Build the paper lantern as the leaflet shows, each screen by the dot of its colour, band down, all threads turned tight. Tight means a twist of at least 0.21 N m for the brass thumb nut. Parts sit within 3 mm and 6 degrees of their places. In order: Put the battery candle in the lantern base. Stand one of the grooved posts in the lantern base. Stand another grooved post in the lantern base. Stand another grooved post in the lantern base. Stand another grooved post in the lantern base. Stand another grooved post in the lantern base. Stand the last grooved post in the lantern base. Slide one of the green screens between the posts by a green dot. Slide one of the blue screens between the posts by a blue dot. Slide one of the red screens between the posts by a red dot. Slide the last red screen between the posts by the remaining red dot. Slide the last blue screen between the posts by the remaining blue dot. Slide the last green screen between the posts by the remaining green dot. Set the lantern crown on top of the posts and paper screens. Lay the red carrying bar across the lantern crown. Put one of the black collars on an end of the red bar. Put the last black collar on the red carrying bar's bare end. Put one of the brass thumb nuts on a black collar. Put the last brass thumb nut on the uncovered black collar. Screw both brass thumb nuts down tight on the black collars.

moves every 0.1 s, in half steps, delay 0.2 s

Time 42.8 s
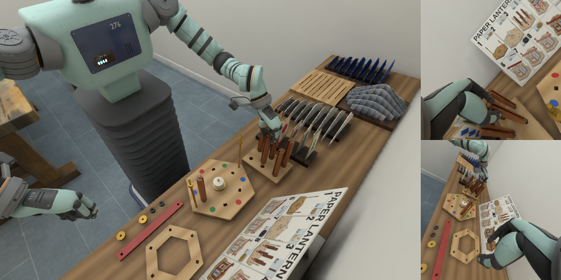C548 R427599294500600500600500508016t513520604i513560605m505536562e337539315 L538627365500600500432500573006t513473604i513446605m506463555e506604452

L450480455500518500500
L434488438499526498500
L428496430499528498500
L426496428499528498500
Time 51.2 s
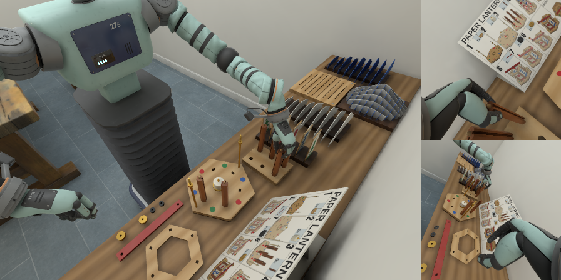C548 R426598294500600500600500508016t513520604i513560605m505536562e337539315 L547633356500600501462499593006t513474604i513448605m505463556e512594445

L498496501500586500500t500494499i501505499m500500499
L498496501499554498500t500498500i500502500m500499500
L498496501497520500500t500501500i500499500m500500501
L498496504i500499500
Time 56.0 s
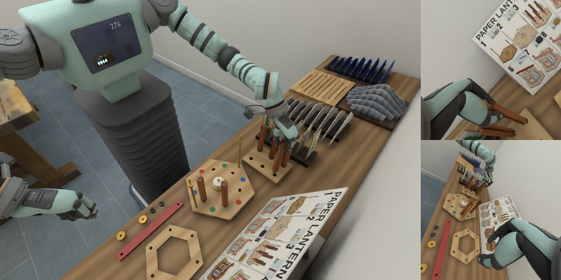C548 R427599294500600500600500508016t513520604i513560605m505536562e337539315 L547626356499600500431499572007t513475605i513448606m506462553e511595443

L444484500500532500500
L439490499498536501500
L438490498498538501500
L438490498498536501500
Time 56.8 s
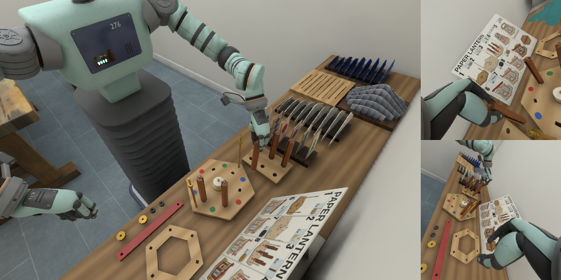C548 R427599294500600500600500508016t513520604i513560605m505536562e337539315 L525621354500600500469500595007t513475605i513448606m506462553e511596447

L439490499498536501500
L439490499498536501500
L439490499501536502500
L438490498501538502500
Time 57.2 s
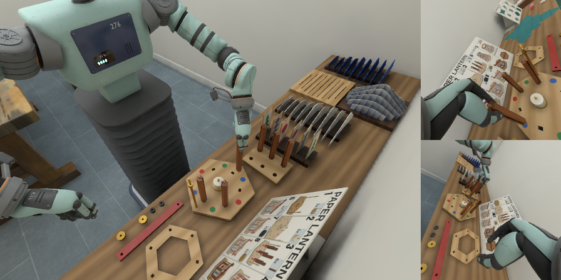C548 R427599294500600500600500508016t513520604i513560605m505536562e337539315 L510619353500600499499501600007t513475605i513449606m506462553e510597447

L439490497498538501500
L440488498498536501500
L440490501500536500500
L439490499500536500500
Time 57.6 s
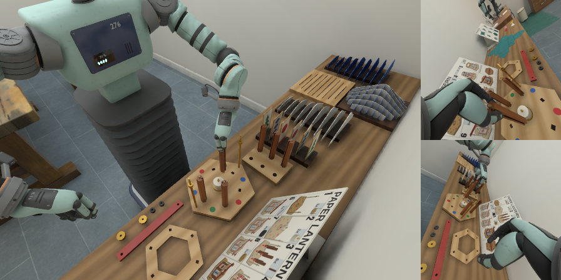C548 R426599294500600500600500508016t513520604i513560605m505536562e337539315 L498618352500600499524501597007t513475605i513449606m506462553e510596444

L443492499498536501500
L449498499498536501500
L454508500500536500500
L466520501500534500500
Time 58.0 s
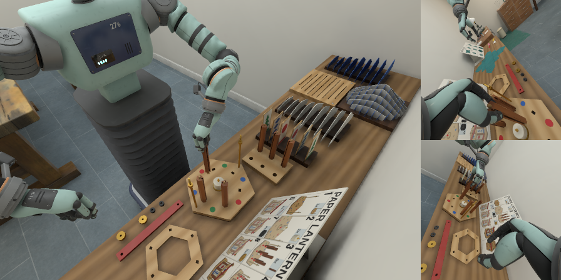C548 R426599294500600500600500508016t513520604i513560605m505536562e337539315 L484616351500600499552501585007t513475605i513449606m506462553e508596438

L478530502498532501500e478516484
L490540503500522503500
L495542504500512500500
L500524503
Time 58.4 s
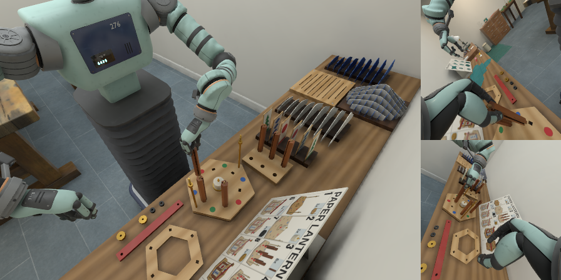C548 R426599294500600500600500508016t513520604i513560605m505536562e337539315 L477622351499600499572501570007t513475605i513449606m506462553e504599436

L500506503500500500500
hold
hold
L504502505
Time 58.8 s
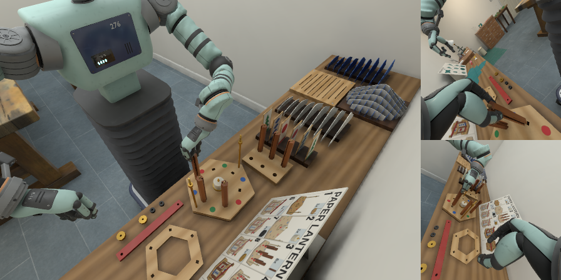C548 R427599294500600500600500508016t513520604i513560605m505536562e337539315 L477627351499600499574501568007t513475605i513449606m506462553e503600436

L504506505
L504506505
L501506504
L500508503
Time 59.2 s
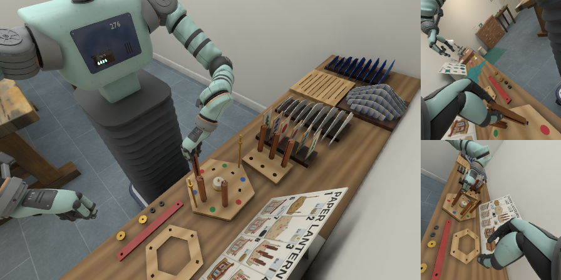C548 R426599294500600500600500508016t513520604i513560605m505536562e337539315 L477628351499600499574501568007t513475605i513449606m506462553e503601436

L500512503
L500508503
hold
hold
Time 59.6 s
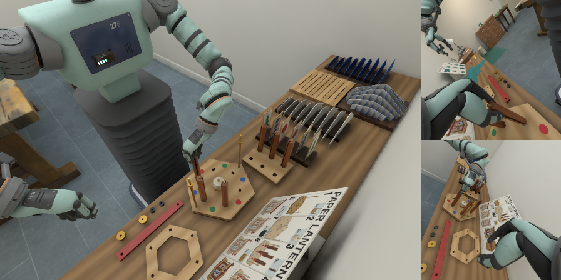C548 R426599294500600500600500508016t513520604i513560605m505536562e337539315 L477631351499600499573501568007t513475605i513449606m506462553e502602437

L500504503500502500500
L500512503t500494499i501507498
L500508503t500498499i500502499
Lt500501500i500499500
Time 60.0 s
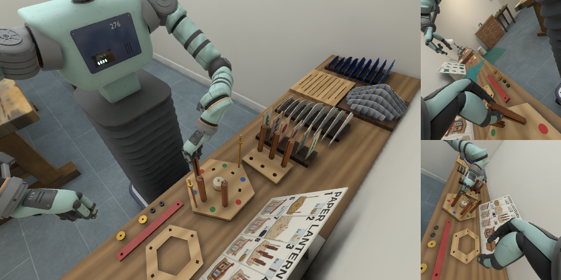C548 R426599294500600500600500508016t513520604i513560605m505536562e337539315 L477632351499600499574501567007t513475605i513448606m506462553e501602437

Lt500501500i500499500
Lt500502500i500498500
Lt500502500i499498500
Lt500505500i499493500m500500501
Li500494500m500500503
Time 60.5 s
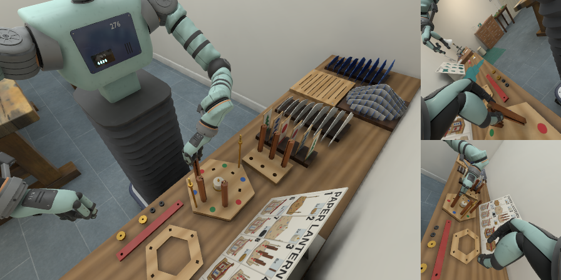C548 R426599294500600500600500508016t513520604i513560605m505536562e337539315 L477633351499600499574501567011t513478605i513446606m506462553e501602437

Lt500502500m500501504
Lm500502506
Li500500499m499501506
Lm499500505
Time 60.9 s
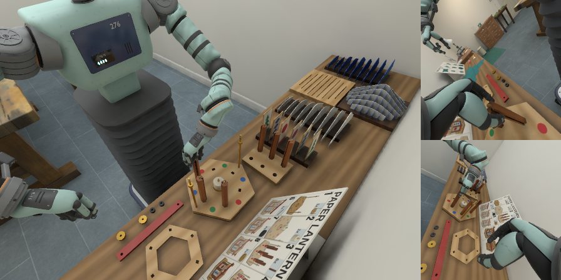C548 R426599294500600500600500508016t513520604i513560605m505536562e337539315 L477633351499600499574501567017t513481605i513440606m506463557e501602437

Lm500500502
Lm500499502
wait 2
L500474503
L501450504
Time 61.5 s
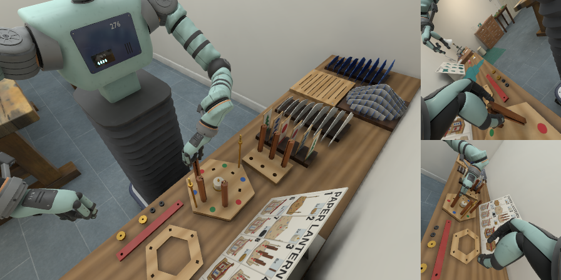C548 R426599294500600500600500508016t513520604i513560605m505536562e337539315 L477633351499600499574501567016t513481605i513440605m505463562e501602437

L505436509500506500500
L512434516500510500500t500501500
L535450539500516500500e529476518
L557472560500520500500
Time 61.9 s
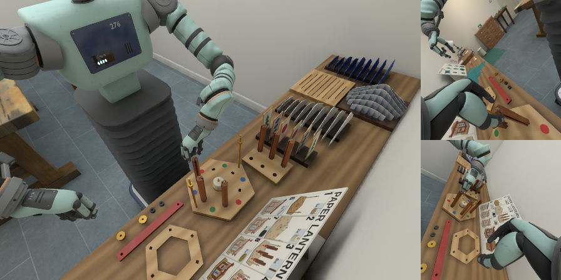C548 R426599294500600500600500508016t513520604i513560605m505536562e337539315 L478623352499600499576501565017t513481605i513440605m505463562e506596436

L570490570500520500500
L578500571500518500500
L582504566500518500500
L584504559502520499500
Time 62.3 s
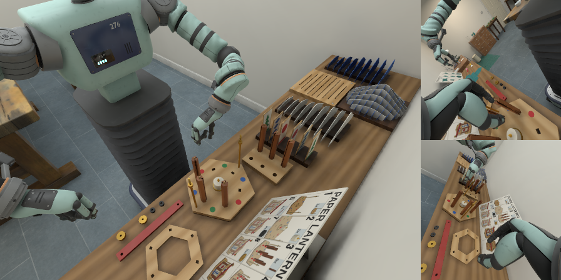C548 R427599294500600500600500508016t513520604i513560605m505536562e337539315 L491618364500600499584501554017t513482605i513440605m505463562e513593447

L587506554502520499500e517482525
L592504547502518499500e515480513
L593504542502518499500
L594504536502518499500
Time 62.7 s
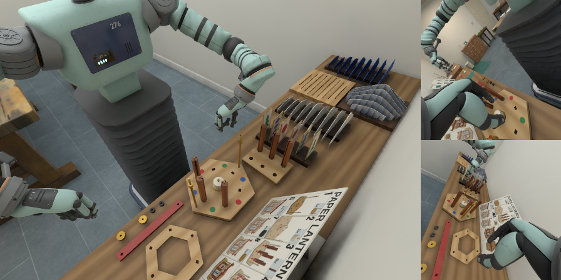C548 R427598294500600500600500508016t513520604i513560605m505536562e337539315 L509620377500600499591501541017t513482605i513440605m505463562e517589454

L597504531502518499500
L592506524502518499500
L571516516500512497500
L543524510500508497500
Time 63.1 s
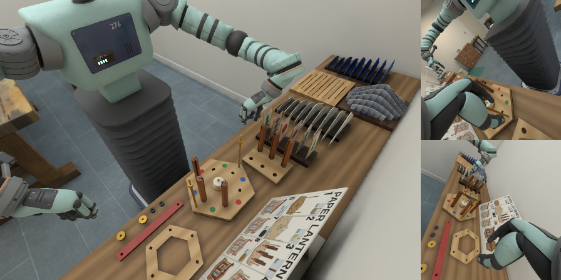C548 R427598294500600500600500508016t513520604i513560605m505536562e337539315 L531621384499600500596501529017t513482605i513440605m505463562e520582450

L518518506
hold
hold
hold
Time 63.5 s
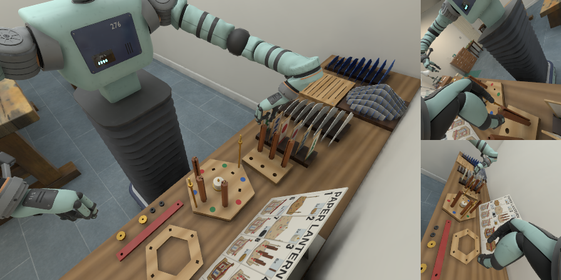C548 R427599294500600500600500508016t513520604i513560605m505536562e337539315 L539625385500600500597500524017t513482605i513440605m505463562e520581446

L500514503
L500532503502500499500
L500536503
L497530502
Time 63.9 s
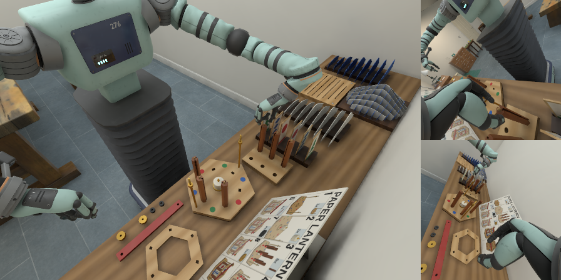C548 R427598294500600500600500508016t513520604i513560605m505536562e337539315 L539628385500600500597500524017t513482605i513440605m505463562e519582445

L497516502
hold
hold
Lt500496500i500502500
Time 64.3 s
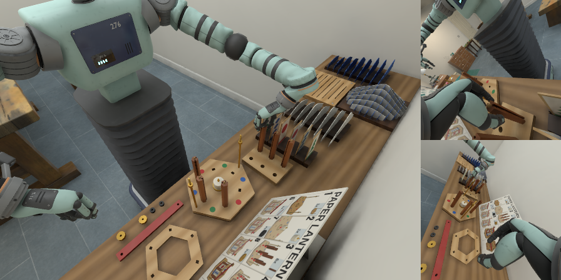C548 R427598294500600500600500508016t513520604i513560605m505536562e337539315 L539633385501600501597499524017t513482605i513440605m505463562e518584444

Lt500494500i500504500
hold
Lt500495500i500504500
Lt500496500i500504500
Lt500495500i500504500
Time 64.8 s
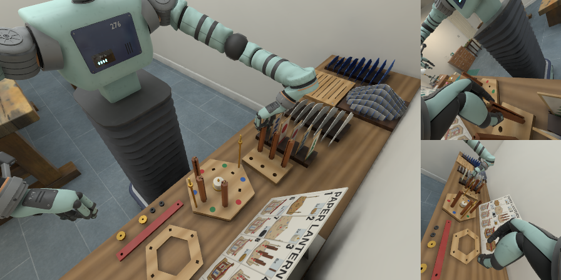C548 R427598294500600500600500508016t513520604i513560605m505536562e337539315 L539633385501600501597499524011t513476605i513443605m505463563e518584444

Lt500497500i500502500
Lt500496499i500503499m500500499
Lt500493497i501508497m500500497
Lt500492497i501508498
L500496503t501491497i502508498m500500497
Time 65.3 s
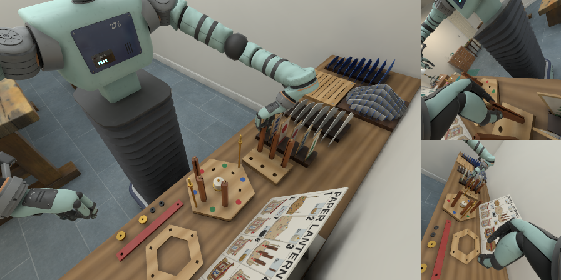C548 R427598294500600500600500508016t513520604i513560605m505536562e337539315 L539633385501600501597499524007t513473605i513445605m505463562e518584444

L500488503i501508498m500500497
L498480501t501492498
L497470502m500500497
L498464504
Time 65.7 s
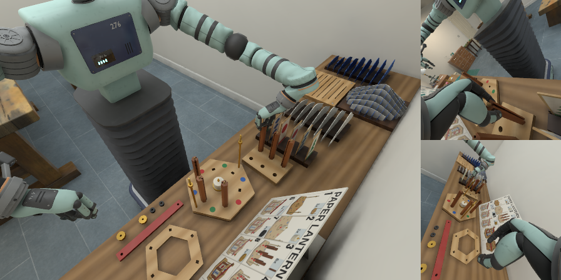C548 R427598294500600500600500508016t513520604i513560605m505536562e337539315 L539632385501600501597499524006t513473604i513446605m505463558e518583445

L500476503
Lm500500498
L498496501
hold
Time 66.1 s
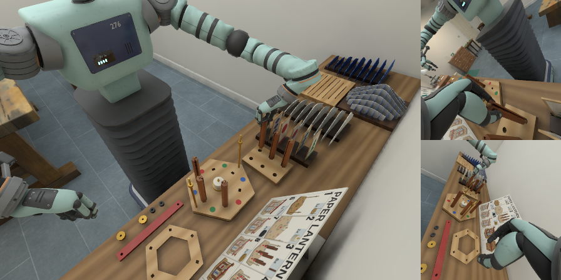C548 R427598294500600500600500508016t513520604i513560605m505536562e337539315 L539627385501600501597499524006t513473604i513446605m505463556e519582446

Lm500499498
hold
L498486504500498500500
L498468504500490500500
L497460502500480500500
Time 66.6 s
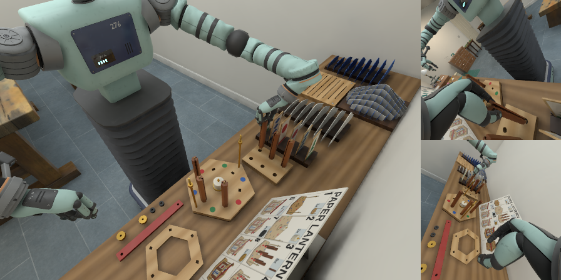C548 R427599294500600500600500508016t513520604i513560605m505536562e337539315 L539626385501600501597499524006t513473604i513446605m505462553e520581446

L494466499498472501500
L490472497497466500500
L489478499499462498500
L483482498500462500500
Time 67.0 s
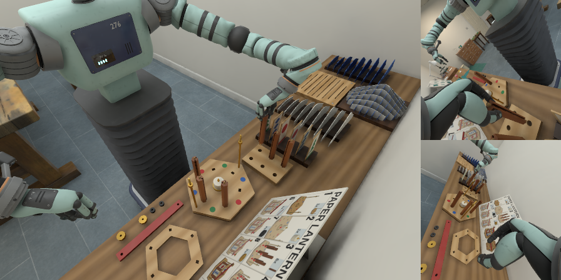C548 R427598294500600500600500508016t513520604i513560605m505536562e337539315 L538619385501600500590499543006t513473604i513446605m505462553e521581453

L481484495498462501500
L477488493498464501500e492522526
L473492491498464501500
L471496489500462500500
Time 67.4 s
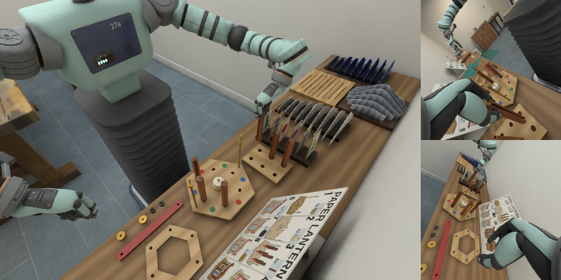C548 R427598294500600500600500508016t513520604i513560605m505536562e337539315 L534616383501600500574499567006t513473604i513446605m505462553e521584461

L470496491500462500500
L469496489498464501500
L469498489497464500500
L470498491499464498500
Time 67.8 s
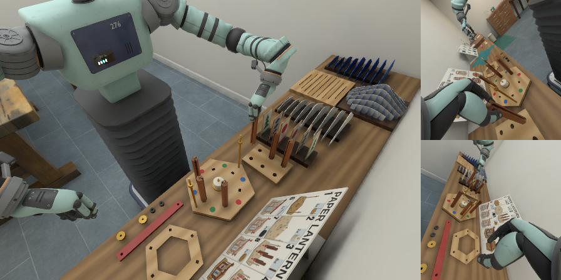C548 R427598294500600500600500508016t513520604i513560605m505536562e337539315 L527616380501600501552499585006t513473604i513446605m505462553e519588466

L470496491500462500500
L469496489498462501500
L469496489498464501500
L469498489498464501500e492516499
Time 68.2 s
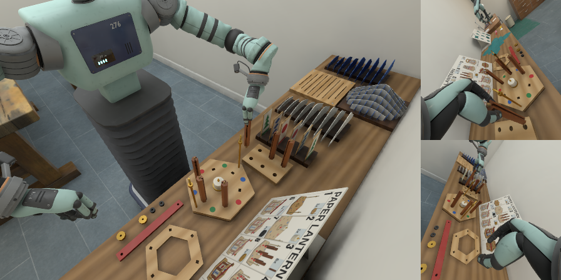C548 R427598294500600500600500508016t513520604i513560605m505536562e337539315 L521616378501600500526499597006t513473604i513446605m505462553e518590469

L469498489497464500500e491516495
L469496489497462500500e493514491
L469496489500462500500e493512485
L469496489500464500500
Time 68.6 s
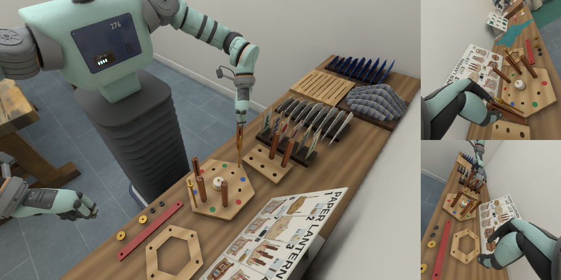C548 R427598294500600500600500508016t513520604i513560605m505536562e337539315 L514616375501600499498501600006t513473604i513446605m505462553e517592468

L469496489500464500500
L467498490498462501500
L470498491498462501500
L469496489500462500500
